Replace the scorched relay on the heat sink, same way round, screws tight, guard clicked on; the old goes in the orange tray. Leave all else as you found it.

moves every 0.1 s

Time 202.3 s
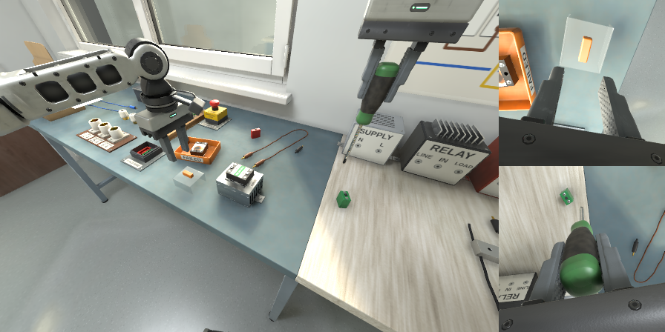C542 R551530331500600500408500540029e594487274 L452573346500600500451500413036e397528299 E506542

hold
L502502507500497500500
L506505516500494500500
L513509530500489500500
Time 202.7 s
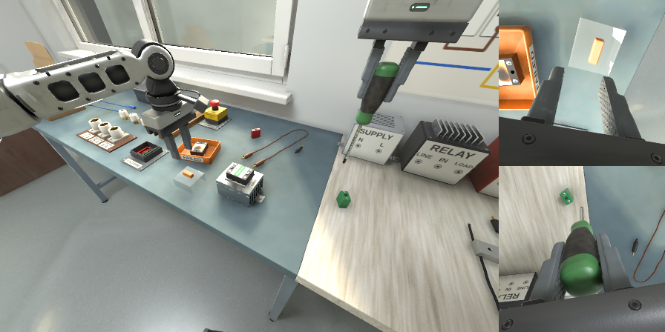C542 R551530331500600500408500540029e594487274 L454574350500600500456500410036e400528301 E506542

L518513540500486500500
L517518541500485500500
L514522535500487500500
L509526522501492500500
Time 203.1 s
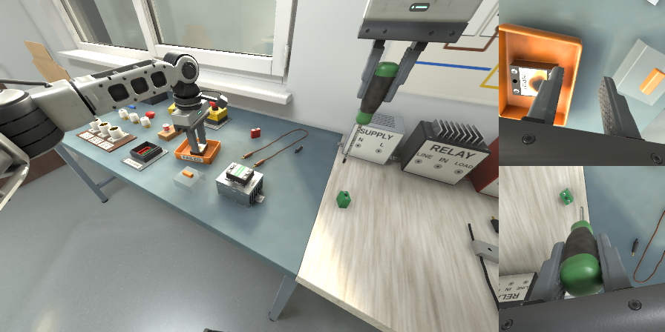C542 R551530331500600500408500540029e594487274 L460583366500600499475499403036e414531309 E506542

L504527510
L500521503501499500500
L500512501
L501505500
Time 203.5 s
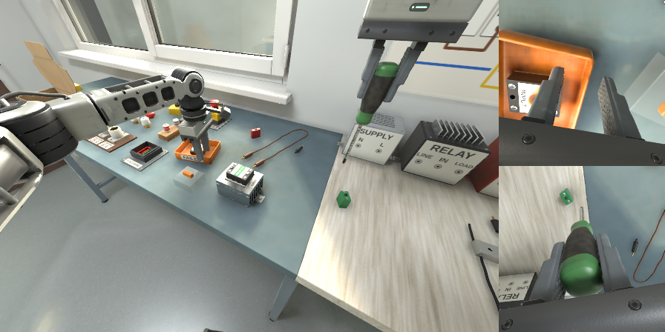C542 R551530331500600500408500540029e594487274 L461590367500600500477500403036e416535310 E506542

hold
hold
L500500500500500500464
hold
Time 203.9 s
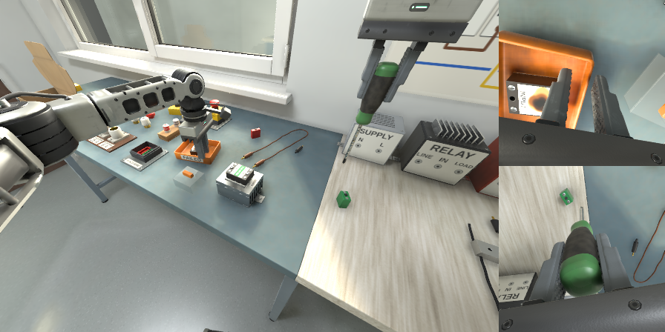C542 R551530331500600500408500540029e594487274 L461590367500600500477500403007e417536310 E506542

hold
hold
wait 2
L500500500500500500536
hold
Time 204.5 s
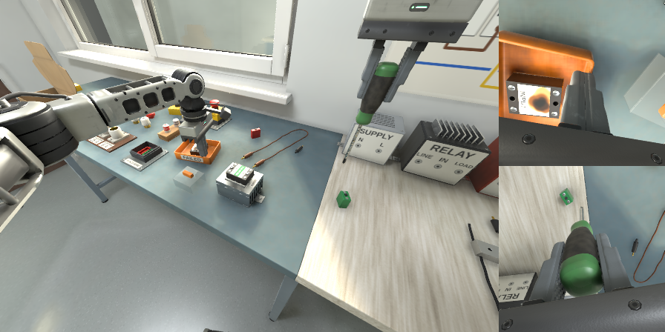C542 R551530331500600500408500540029e594487274 L461590367500600500477500403012e417536310 E506542

hold
hold
L500497500
L500492500
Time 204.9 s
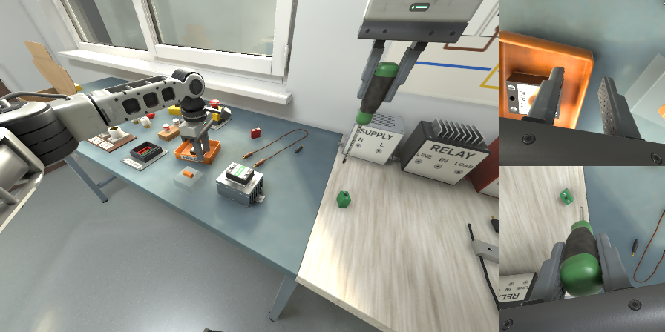C542 R551530331500600500408500540029e594487274 L461590367500600500477500403036e417535310 E506542

L499485497500501500500e496489499
L497478493500502500500
L493475484500506500500
L488477473500510500500
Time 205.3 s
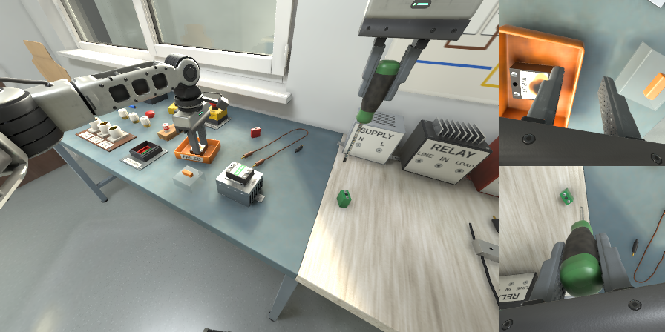C542 R551529331500600500408500540029e594486274 L460581364500600501472501404036e413530309 E506542

L484482464500513501500
L484484461499514500500
L486486466499512500500
L490491476499508500500
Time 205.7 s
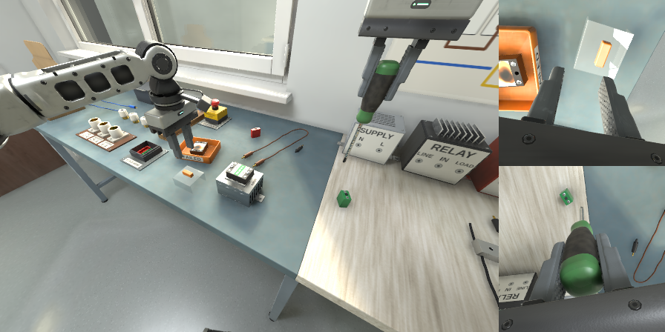C542 R551529331500600500408500540029e594486274 L453574349500600501455500411036e400528301 E506542

L495495487499505500500
L498498495
hold
L500501500500500500500
hold
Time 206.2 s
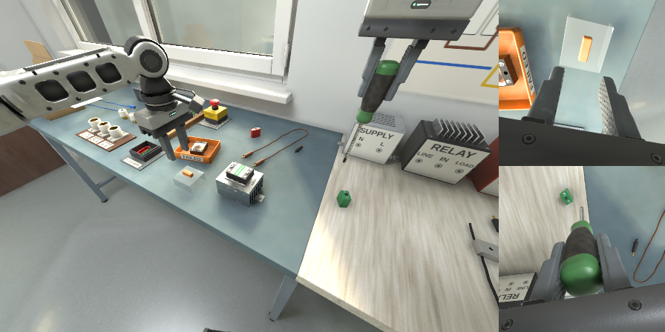C542 R551529331500600500408500540029e594486274 L452572346500600500451500413036e397528299 E506542

hold
L501500506
L504500513
L507500525
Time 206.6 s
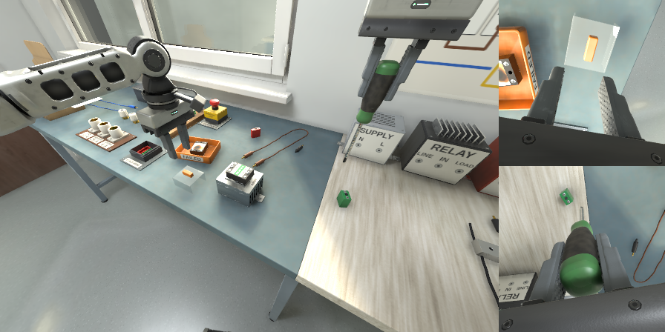C542 R551529331500600500408500540029e594486274 L453573348500600500451500413036e399528301 E506542

L510500535e526495517
L511500539
L511500538
L508501530
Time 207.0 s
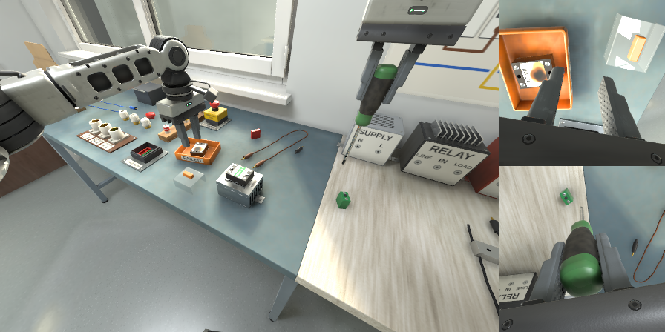C542 R551530331500600500408500540029e594487274 L457574364500600499451499413036e412528308 E506542

L506500520
L503499510
hold
L500500500
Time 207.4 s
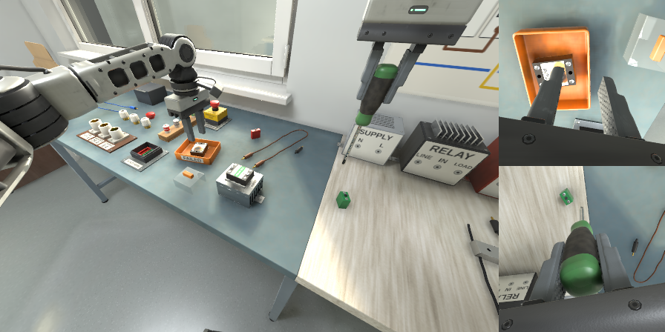C542 R551530331500600500408500540029e594487274 L458574369500600500451500413036e417528311 E506542

hold
L499500499
L499501494
L498503486
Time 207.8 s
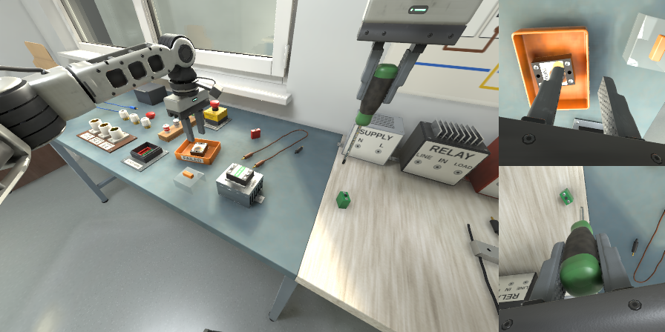C542 R551530331500600500408500540029e594487274 L458574368500600500451500413036e416528310 E506542

L496506473
L494507463
L493509458e468503482
L493512459
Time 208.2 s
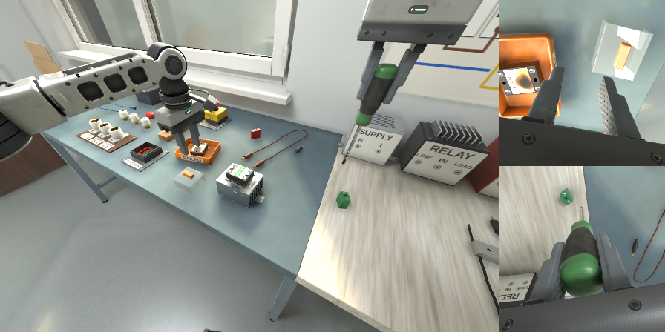C542 R551530331500600500408500540029e594487274 L456577354500600501451501413036e404530304 E506542

L495517467
L497522478
L498525489
L499524497
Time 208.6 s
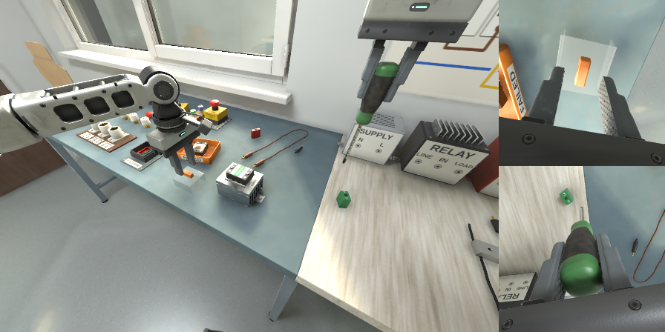C542 R551530331500600500408500540029e594487274 L455585344500600500451500413036e397533300 E506542

L500517500
L500510501
L500504500
hold
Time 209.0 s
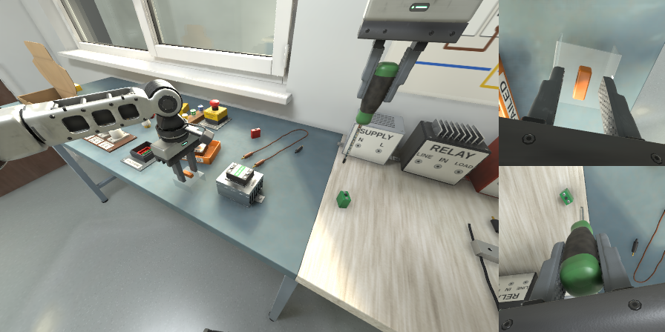C542 R551530331500600500408500540029e594487274 L454590344500600500451500413036e397535299 E506542

hold
L500500500500499500464
hold
L500500500500500500500
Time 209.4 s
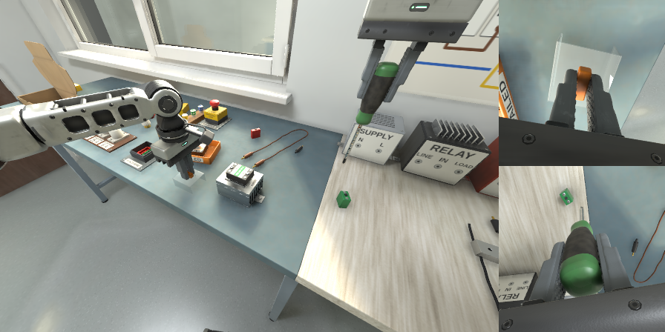C542 R551530331500600500408500540029e594487274 L455590344500600500452500412011e397535299 E506542

hold
hold
hold
L500494500
L500485500
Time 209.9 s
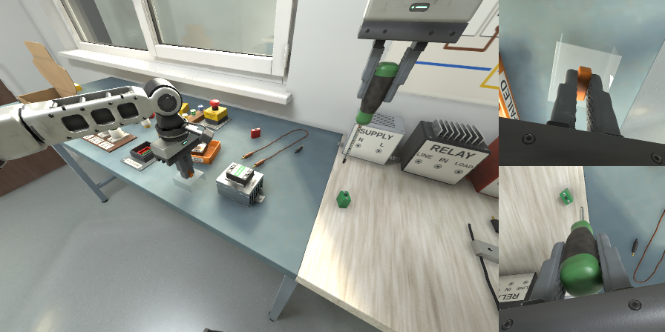C542 R551530331500600500408500540029e594487274 L455589344500600500452500413011e397535299 E506542

L503472500
L507462499
L517455496e510479507
L527455495
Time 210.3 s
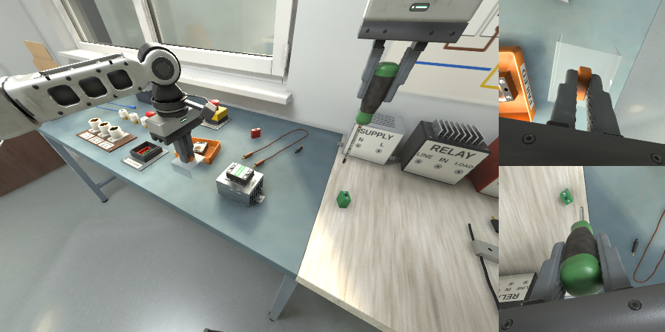C542 R551530331500600500408500540029e594487274 L460572343500600500452500412011e400529301 E506542

L538465493
L547478491
L554491490
L556500489
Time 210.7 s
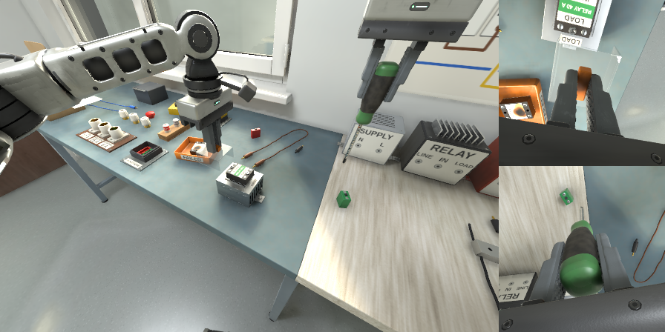C542 R551529331500600500408500540029e594487274 L480564339500600500452500412011e414523309 E506542

L545508491e533499512
L531513494e522501507
L515513497
L505511499
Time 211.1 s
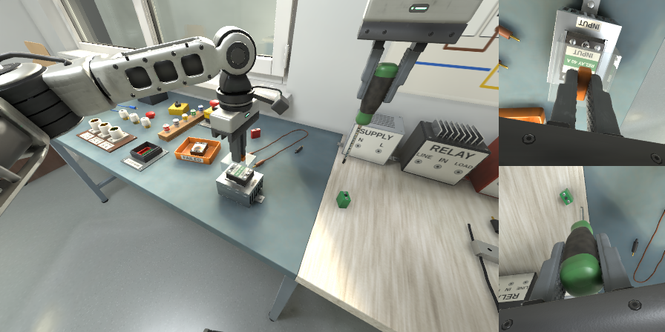C542 R551530331500600500408500540029e594487274 L492569337500600500452500412011e424524313 E506542

L500506500
L499502500500501500500
hold
hold
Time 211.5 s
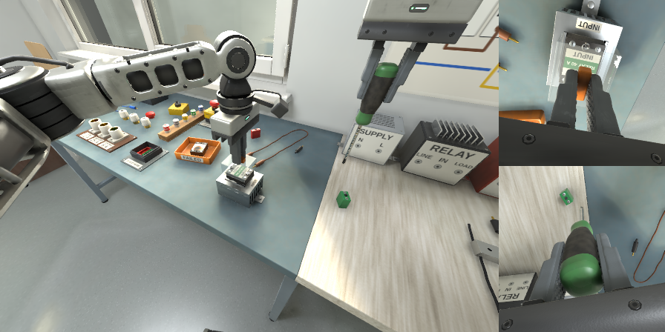C542 R551530331500600500408500540029e594487274 L492570337500600500451500413011e424525313 E506542

L500503500
L500506500
L500508500
L500508501
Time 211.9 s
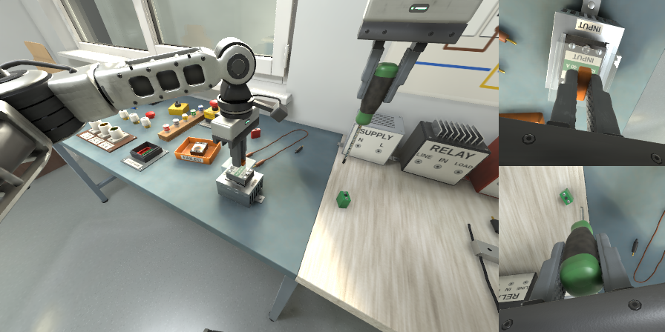C542 R551530331500600500408500540029e594487274 L492573337500600500451500413011e424526313 E506542

L500507501
L500506500
L500508500
L500510500
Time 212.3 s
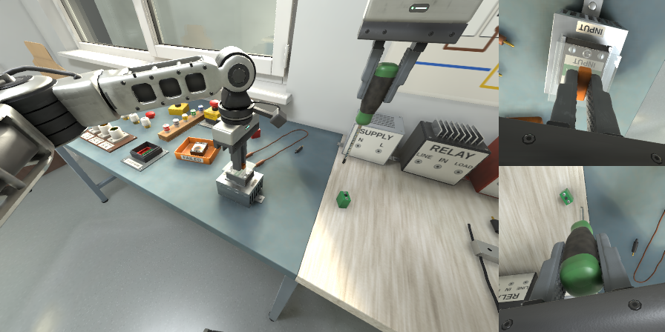C542 R551530331500600500408500540029e594487274 L492576337500600500451500413011e424528313 E506542

L500511500
L500512500
L500515500
L499516500
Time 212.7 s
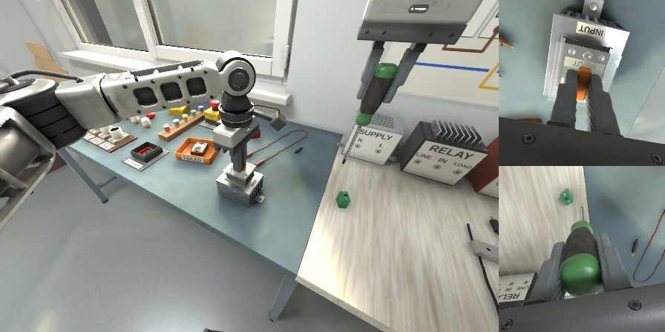C542 R551530331500600500408500540029e594487275 L492577337500600501451501413011e424529313 E506542

L499516500
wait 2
L499513500
L499511500
L499507500
L499503500
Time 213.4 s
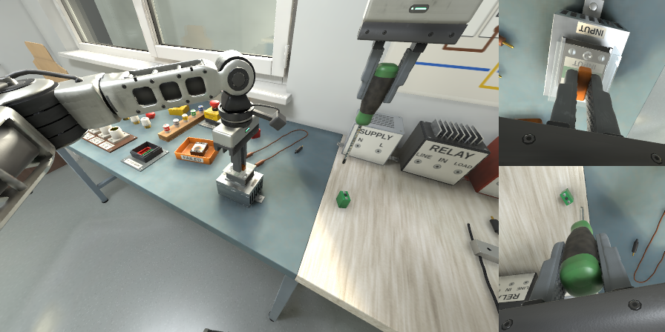C542 R551530331500600500408500540029e594487274 L492576337500600501451501413011e424529313 E506542

L499500500
L499498500
hold
L500497500
hold
hold
L499497500500500500519
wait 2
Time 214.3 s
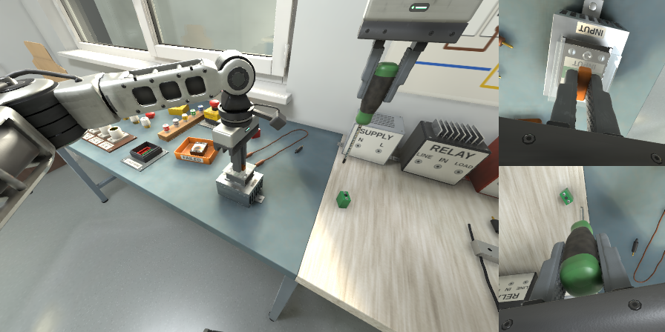C542 R551530331500600500408500540029e594487274 L492576337500600500451500413011e424529313 E506542

hold
hold
hold
hold
hold
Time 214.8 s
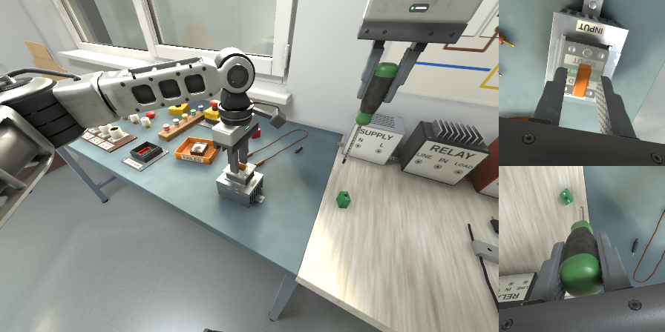C542 R551530331500600500408500540029e594487274 L491576337500600500451500413030e424529313 E506542

R496501499500499502500 L500498500
R489503498501498506500 L500492500
R476507495502495512500 L501481498500498498500
R461512493503492520500 L503470495499496493500
